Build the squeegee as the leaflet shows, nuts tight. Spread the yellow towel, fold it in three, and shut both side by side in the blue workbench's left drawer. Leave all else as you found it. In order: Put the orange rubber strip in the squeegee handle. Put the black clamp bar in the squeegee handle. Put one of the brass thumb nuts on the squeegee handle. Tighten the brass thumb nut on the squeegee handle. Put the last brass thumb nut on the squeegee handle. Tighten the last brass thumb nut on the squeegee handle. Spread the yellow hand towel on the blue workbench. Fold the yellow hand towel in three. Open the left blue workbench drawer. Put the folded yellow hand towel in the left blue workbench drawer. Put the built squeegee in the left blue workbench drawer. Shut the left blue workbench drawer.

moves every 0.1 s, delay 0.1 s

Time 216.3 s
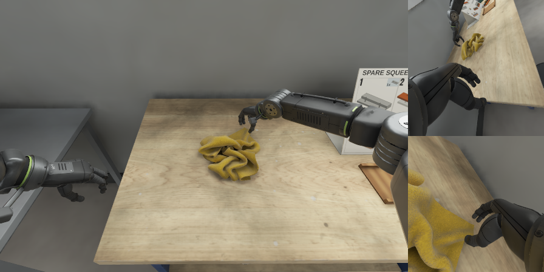C546 R539624378500600503457498590040t512513604i520565605m505565605r492533556l482532550e587558296 L430601296500600500418500442034t512484604i520438605m505438605r492466556l482467550e369558223 E500546

R501517495
R501514498
R500510499
hold
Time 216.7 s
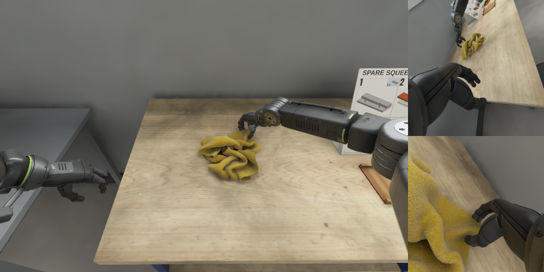C546 R539630377499600502457498590040t512513604i520565605m505565605r492533556l482532550e588561296 L430601296500600500418500442034t512484604i520438605m505438605r492466556l482467550e369558223 E500546

Rm500501500
hold
hold
Rt500505501i500495500m500495500
hold
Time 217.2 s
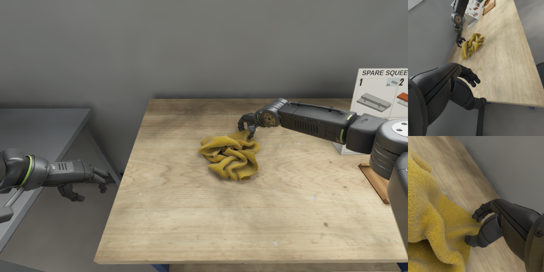C546 R539630377499600502457498590040t512513604i520565605m505565605r492533556l482532550e588561296 L430601296500600500418500442034t512484604i520438605m505438605r492466556l482467550e369558223 E500546

Ri500495500
R501503499t501506500i500494500m500495500
Rt501507499i500494500m500495500
Ri500494500m500495500
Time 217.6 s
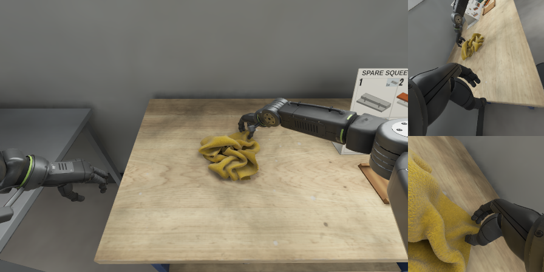C546 R539630377500600502457498590032t512515605i520559606m505559605r492533556l482532550e588561297 L430601297500600500418500442034t512484604i520438605m505438605r492466556l482467550e369558223 E500546

Rt501506500i500494500m500495500
Rt501505500i500494500m500495500
Rt500505500i500494500m500495500
Rt500506500i500493500m500495500
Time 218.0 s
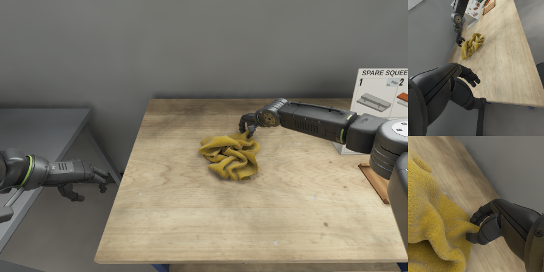C546 R539630377499600502457498590021t512518605i520552606m505553605r492533556l482532550e588561296 L430601297500600500418500442034t512484604i520438605m505438605r492466556l482467550e369558223 E500546

Rt500506500i500493500m500495500
Rt501507499i500493499m500495500
Rt501507500i500493499m500495500
Rt501507499i500493498m500495500
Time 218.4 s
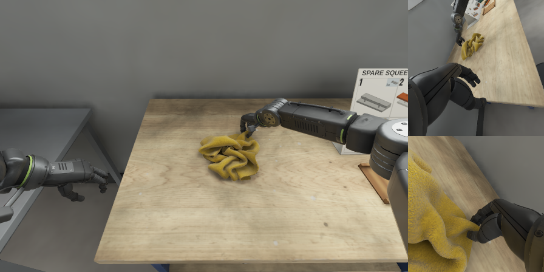C546 R539630377499600502457498590010t512523605i520544606m505547605r492533556l482532550e588561296 L430601297500600500418500442034t512484604i520438605m505438605r492466556l482467550e369558223 E500546

Rm500495500
Rt500502500m500495500
Rm500495500
Rt501504499i499500500m500499499
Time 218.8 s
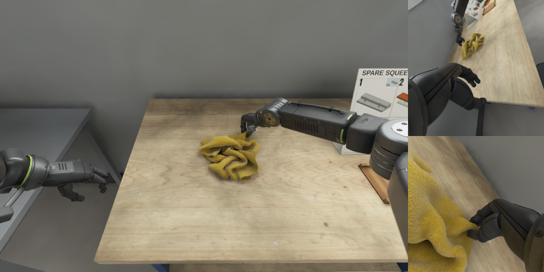C546 R539630377499600502457498590004t512524605i521540605m505542606r492533556l482532550e588561296 L430601297500600500418500442034t512484604i520438605m505438605r492466556l482467550e369558223 E500546

Rt502517495i497495498m499494496r500500499l500501499
Rt503529489i496489496m499489493r500500497l500500498
Rt505535483i495485492m498485490l501500498
Ri496484492l501500498
Rt506533484r500500498l501501498
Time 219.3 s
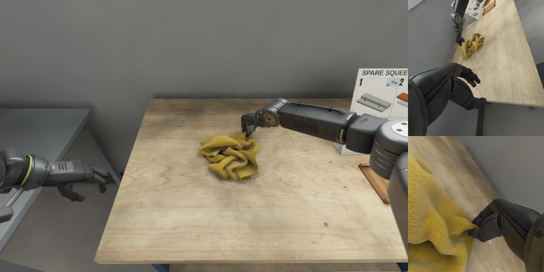C546 R539630377499600502457498590001t511527604i517541605m505541604r492533553l482533548e588561297 L430601297500600500418500442034t512484604i520438605m505438605r492466556l482467550e369558223 E500546

Rr500500498
Rt505533484m498485491r500500498l500500498
Rr500500498l500500498
Rr500500498
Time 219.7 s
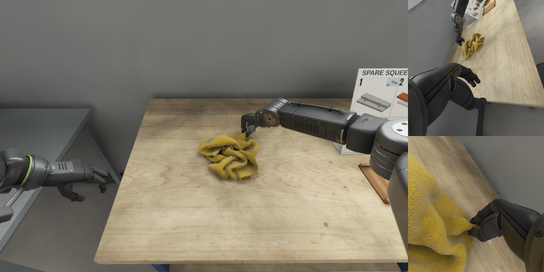C546 R539630377499600502457498590000t512528604i520540605m505541605r492533551l483533546e588561296 L430601296500600500418500442034t512484604i520438605m505438605r492466556l482467550e369558223 E500546

Rr500500498l500500498
Rr500501498l500501499
Rl500501499
hold
Rr500501499l500501499
hold
hold
Rr499501499
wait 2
R500494499r500501500
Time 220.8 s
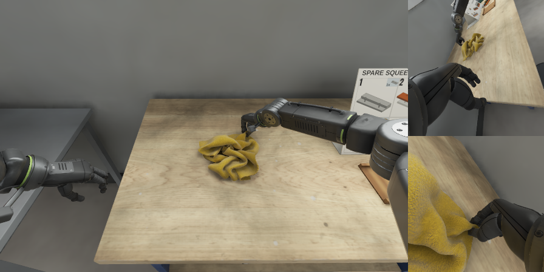C546 R539630377499600502457498590000t512528604i520540605m505541605r491536547l482535543e588561296 L430601296500600500418500442034t512484604i520438605m505438605r492466556l482467550e369558223 E500546

R500486499
R500478499e504487499
R501474498e504486500
R501480498e502488500
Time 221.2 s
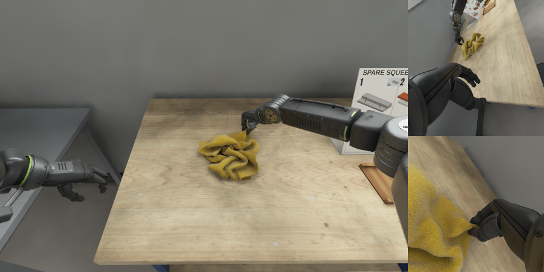C546 R539626377499600502457498590000t512528604i520540605m505541605r492536547l482535543e588559296 L430601296500600500418500442034t512484604i520438605m505438605r492466556l482467550e369558223 E500546

hold
hold
hold
hold
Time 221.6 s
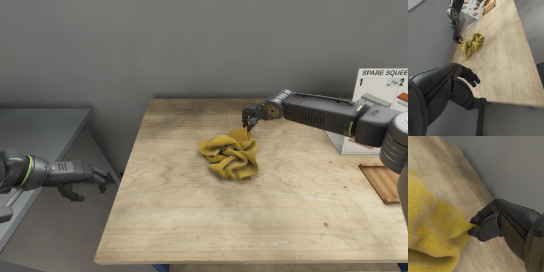C546 R539622377499600502457498590000t512528604i520540605m505541605r492536547l482535543e589556296 L430601296500600500418500442034t512484604i520438605m505438605r492466556l482467550e369558223 E500546

hold
R501484498
R500469498
R499455496504497499500
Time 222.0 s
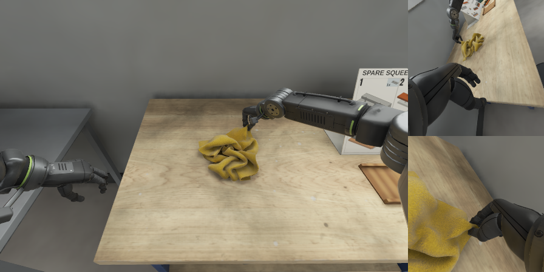C546 R539620377499600502457498590000t512528604i520540605m505541605r492536547l482535543e589556295 L430601296500600500418500442034t512484604i520438605m505438605r492466556l482467550e369558223 E500546

R496447492509494497500m498485491
R491439482513489495500e518471487
R483432472514485494500e520468483
R479428465511482495500t505534483e518467482
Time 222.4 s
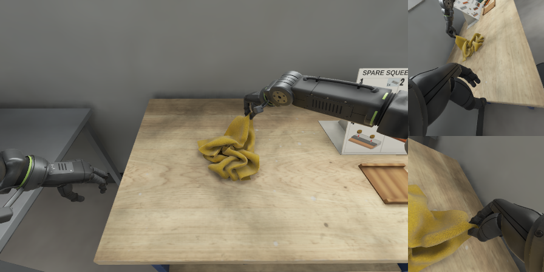C546 R537603374502599513450490586000t512528604i520540605m505541605r492536547l482535543e594548292 L430601296500600500418500442034t512484604i520438605m505438605r492466556l482467550e369558223 E500546

R476426462505481497500e513468484
R476425463498481500500i494484492e505469489
R475424464493483502500m498484490e498471494
R474424466489485503500e491471498
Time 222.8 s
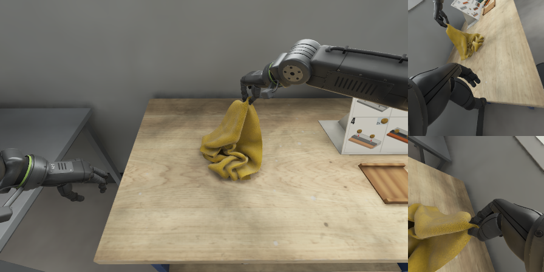C546 R530578363502598519433487573000t513528604i520540605m505540605r492536547l482535543e599537287 L430601296500600500418500442034t512484604i520438605m505438605r492466556l482467550e369558223 E500546

R472423468487488504500e484470502
R469423469487491504500e478468505
R466423469488495503500e472466506
R463425470490499502500e467462505
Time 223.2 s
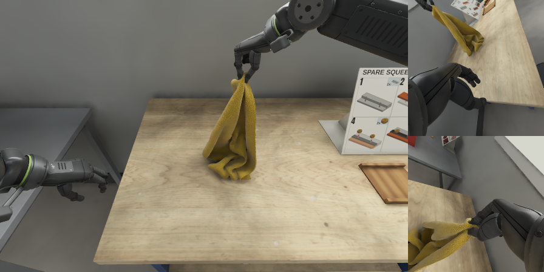C546 R520554353497600506425494566000t513528605i520540605m505540605r492536547l482535543e595528287 L430601296500600500418500442034t512484604i520438605m505438605r492466556l482467550e369558223 E500546

R460427470492503500500e463459501
R456430470496507499500e458453496
R454434470499510498500e454444486
R457443472501510497500e455446480
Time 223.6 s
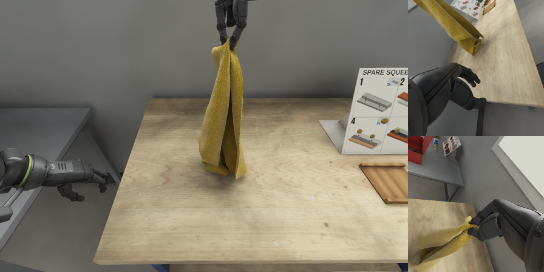C546 R507530343497600498428499569000t513528605i520540605m505540605r492536547l482535543e584514287 L430601296500600500418500442034t512484604i520438605m505438605r492466556l482467550e369558223 E500546

R464453476502509497500e459454478
R478469484e472471484
R490484492501504499500
hold
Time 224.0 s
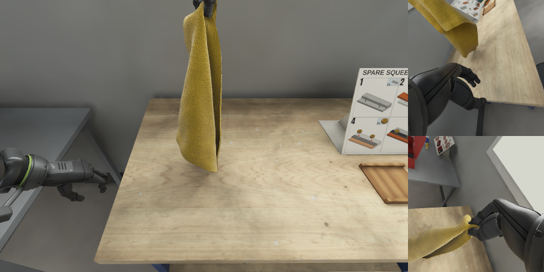C546 R496516337500600500434500575000t512528605i520540605m505540605r492536547l482535543e572499281 L430601296500600500418500442034t512484604i520438605m505438605r492466556l482467550e369558223 E500546

hold
hold
hold
hold
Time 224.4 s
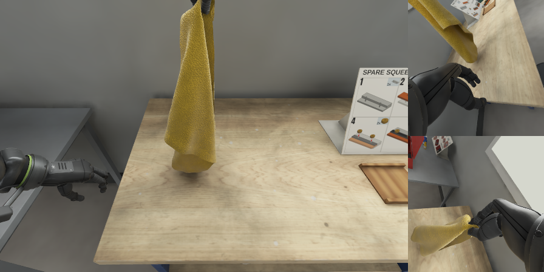C546 R496515337500600500435500576000t512528605i520540605m505540605r492536547l482535543e570497280 L430601296500600500418500442034t512484604i520438605m505438605r492466556l482467550e369558223 E500546

hold
hold
R502499498
hold
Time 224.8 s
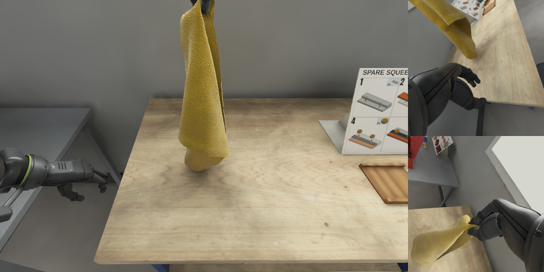C546 R496515337500600500435500576000t512528605i520540605m505540605r492536547l482535543e570497280 L430601296500600500418500442034t512484604i520438605m505438605r492466556l482467550e369558223 E500546

hold
hold
hold
hold
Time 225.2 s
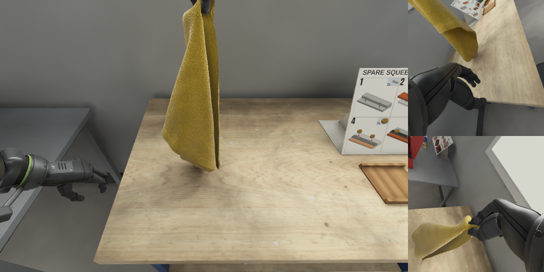C546 R496515336500600500435500576000t512528605i520540605m505540605r492536547l482535543e570497280 L430601296500600500418500442034t512484604i520438605m505438605r492466556l482467550e369558223 E500546

hold
hold
hold
hold
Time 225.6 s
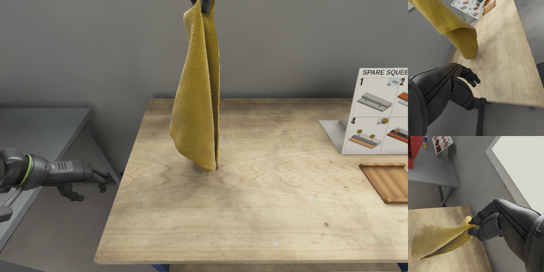C546 R496515336500600500435500576000t512528605i520540605m505540605r492536547l482535543e570497280 L430601296500600500418500442034t512484604i520438605m505438605r492466556l482467550e369558223 E500546

hold
hold
hold
hold
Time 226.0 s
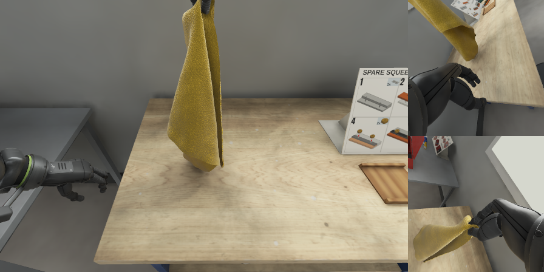C546 R496515336500600500435500576000t512528605i520540605m505540605r492536547l482535543e570497280 L430601296500600500418500442034t512484604i520438605m505438605r492466556l482467550e369558223 E500546

hold
hold
hold
hold
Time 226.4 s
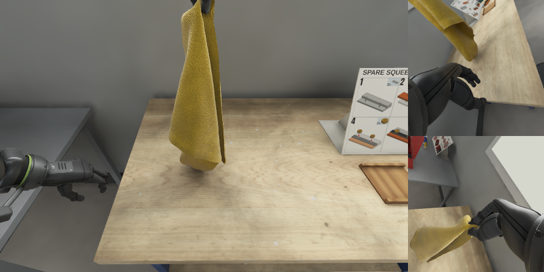C546 R496515336500600500435500576000t512528605i520540605m505540605r492536547l482535543e570497280 L430601296500600500418500442034t512484604i520438605m505438605r492466556l482467550e369558223 E500546

hold
hold
hold
hold
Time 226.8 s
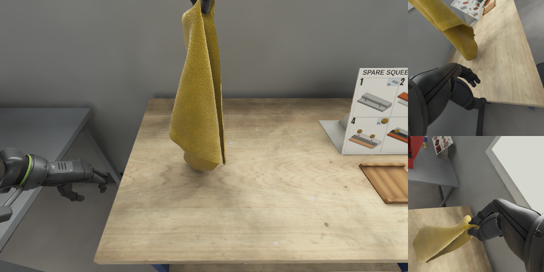C546 R496515336500600500435500576000t512528605i520540605m505540605r492536547l482535543e570497280 L430601296500600500418500442034t512484604i520438605m505438605r492466556l482467550e369558223 E500546

hold
hold
hold
hold
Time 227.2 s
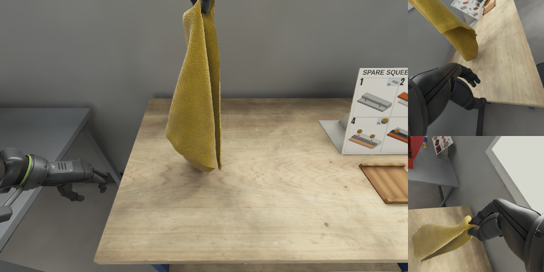C546 R496515336500600500435500576000t512528605i520540605m505540605r492536547l482535543e570497280 L430601296500600500418500442034t512484604i520438605m505438605r492466556l482467550e369558223 E500546

hold
hold
hold
hold
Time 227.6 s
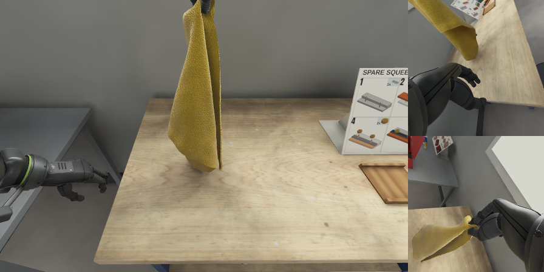C546 R496515336500600500435500576000t512528605i520540605m505540605r492536547l482535543e570497280 L430601296500600500418500442034t512484604i520438605m505438605r492466556l482467550e369558223 E500546

hold
hold
hold
hold
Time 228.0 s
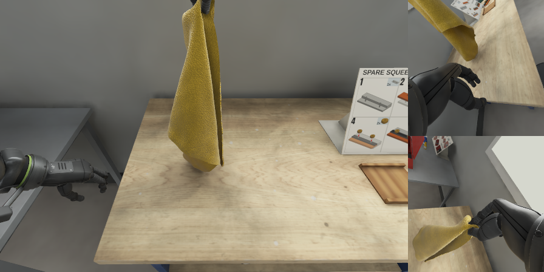C546 R496515336500600500435500576000t512528605i520540605m505540605r492536547l482535543e570497280 L430601296500600500418500442034t512484604i520438605m505438605r492466556l482467550e369558223 E500546

hold
hold
hold
hold
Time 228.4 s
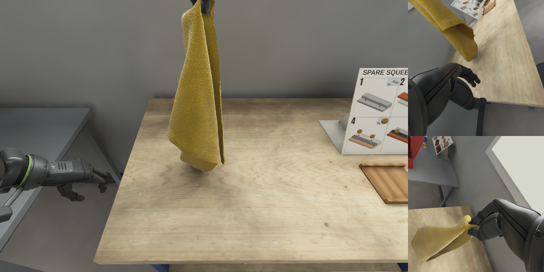C546 R496515336500600500435500576000t512528605i520540605m505540605r492536547l482535543e570497280 L430601296500600500418500442034t512484604i520438605m505438605r492466556l482467550e369558223 E500546

hold
hold
hold
hold
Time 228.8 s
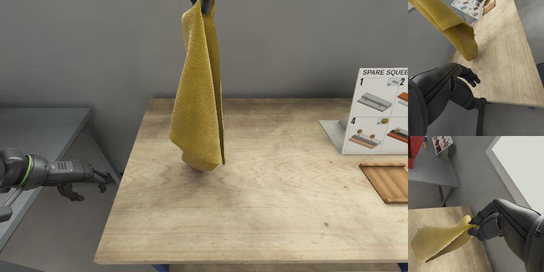C546 R496515336500600500435500576000t512528605i520540605m505540605r492536547l482535543e570497280 L430601296500600500418500442034t512484604i520438605m505438605r492466556l482467550e369558223 E500546

hold
hold
hold
hold
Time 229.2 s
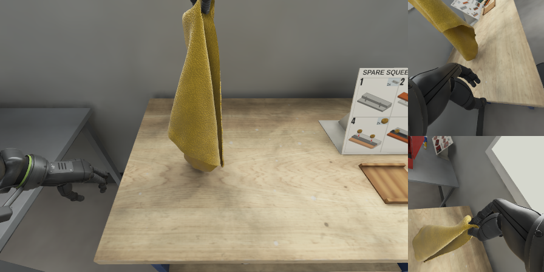C546 R496515336500600500435500576000t512528605i520540605m505540605r492536547l482535543e570497280 L430601296500600500418500442034t512484604i520438605m505438605r492466556l482467550e369558223 E500546

hold
hold
hold
hold
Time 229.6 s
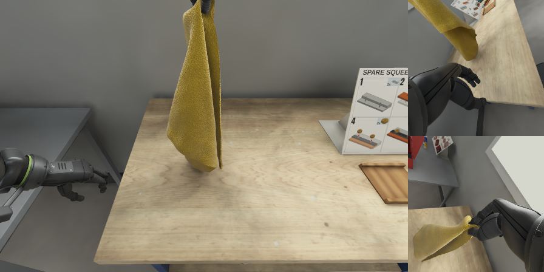C546 R496515336500600500435500576000t512528605i520540605m505540605r492536547l482535543e570497280 L430601296500600500418500442034t512484604i520438605m505438605r492466556l482467550e369558223 E500546

hold
hold
hold
hold
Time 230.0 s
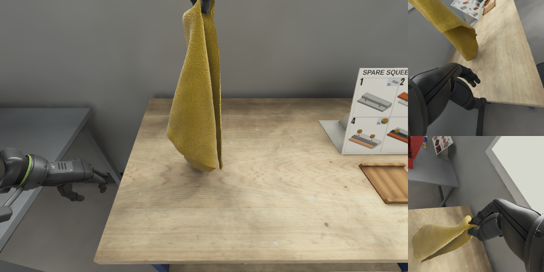C546 R496515336500600500435500576000t512528605i520540605m505540605r492536547l482535543e570497280 L430601296500600500418500442034t512484604i520438605m505438605r492466556l482467550e369558223 E500546

hold
hold
hold
hold
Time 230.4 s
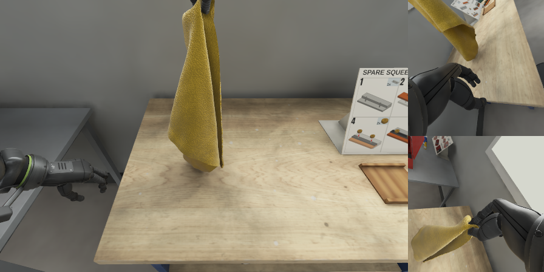C546 R496515336500600500435500576000t512528605i520540605m505540605r492536547l482535543e570497280 L430601296500600500418500442034t512484604i520438605m505438605r492466556l482467550e369558223 E500546

hold
hold
hold
hold
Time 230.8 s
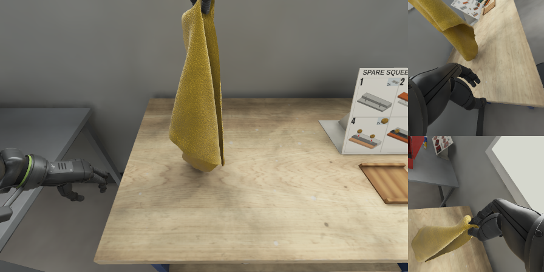C546 R496515336500600500435500576000t512528605i520540605m505540605r492536547l482535543e570497280 L430601296500600500418500442034t512484604i520438605m505438605r492466556l482467550e369558223 E500546

hold
hold
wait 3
R501499502504493501500
R502499505508485502500
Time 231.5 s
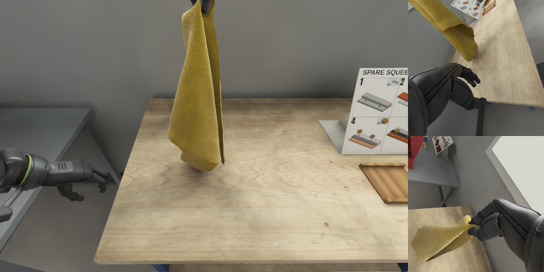C546 R496515336500600500435500576000t512528605i520540605m505540605r492536547l482535543e570497280 L430601296500600500418500442034t512484604i520438605m505438605r492466556l482467550e369558223 E500546

R502499508512480503500
R503499509513478504500
R503499509514477504500
R503499509513477504500
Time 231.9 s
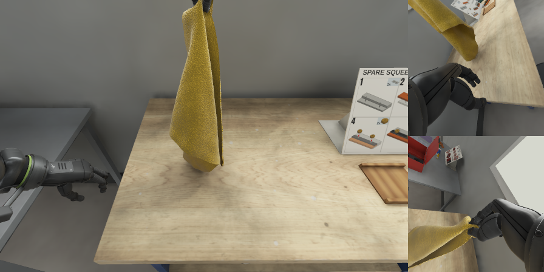C546 R495515340496599512420489560000t513528605i520540605m505540605r492536547l482535543e574501282 L430601296500600500418500442034t512484604i520438605m505438605r492466556l482467550e369558223 E500546

R502499509513477503500e510518511
R502499509513478504500
R503499509514478504500
R503499509514477504500
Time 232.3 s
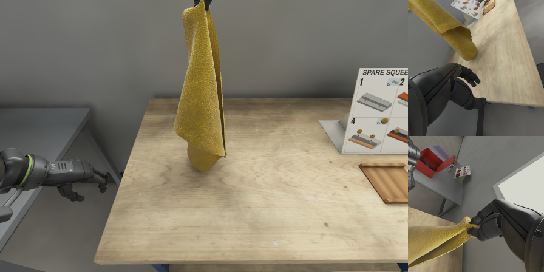C546 R495515343487596525409479535000t513528605i520540605m505540605r492536547l482535543e577507286 L430601296500600500418500442034t512484604i520438605m505438605r492466556l482467550e369558223 E500546

R503499510514477504500
R503499510513477503500
R503499510513477503500
R503500510513477503500
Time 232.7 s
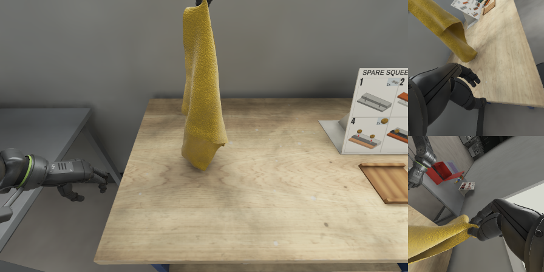C546 R495515347476591534404472506000t513528605i520540605m505540605r492536547l482535543e579514290 L430601296500600500418500442034t512484604i520438605m505438605r492466556l482467550e369558223 E500546

R503500510513477504500m498485490e492518513
R503500510513477504500
R503500510514478504500
R502499509513479504500
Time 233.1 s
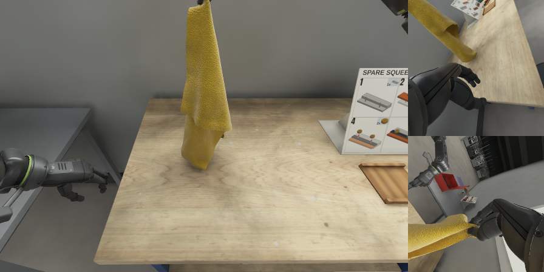C546 R496515351464585538407470481000t514528605i520540605m505539605r492536547l482535543e577521294 L430601296500600500418500442034t512484604i520438605m505438605r492466556l482467550e369558223 E500546

R502500506510485503500
hold
hold
hold
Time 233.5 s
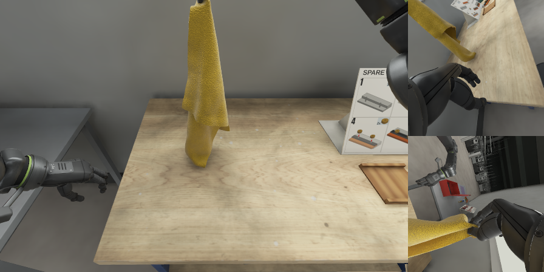C546 R496514353454579541414470459000t514529605i520541605m505539605r492536547l482535543e573524297 L430601296500600500418500442034t512484604i520438605m505438605r492466556l482467550e369558223 E500546

hold
R501499499
hold
hold
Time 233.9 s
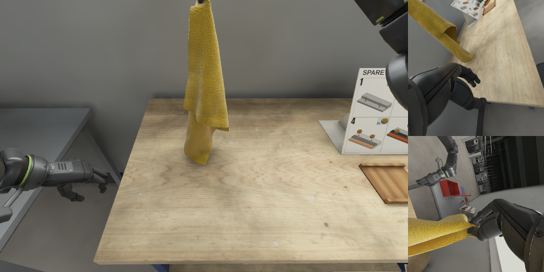C546 R495514354454579541414470459000t514529605i520541605m505539605r492536547l482535543e573524297 L430601296500600500418500442034t512484604i520438605m505438605r492466556l482467550e369558223 E500546

R502499498500499500500
R502499498
hold
hold
